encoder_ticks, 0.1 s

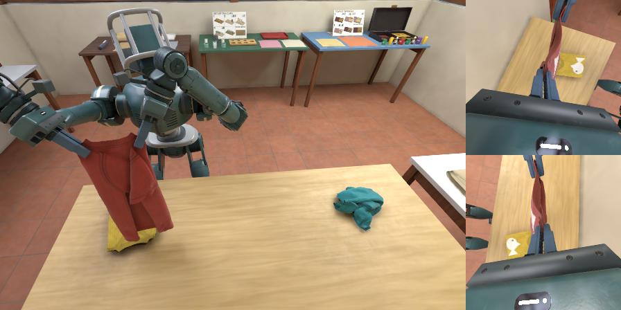R joints 109 13 -45 47 -83 108 -62, 542 -65 487, 10 62 -78, 92 24 32, 5. L joints 107 20 -47 73 -92 102 -23, 520 61 486, 38 -49 -79, -92 -24 -30, 4. Torso joints 346. Base. Camera 956 250 842, -71 8 -70, 11 99 1
3283,2197,1540,2586,1100,3271,1339,5,3260,2274,1509,2878,1003,3210,1790,4,346,0,0,2048

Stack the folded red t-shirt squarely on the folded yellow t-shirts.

3283,2197,1540,2587,1100,3271,1340,7,3260,2275,1509,2879,1003,3210,1791,6,346,14,-26,2048
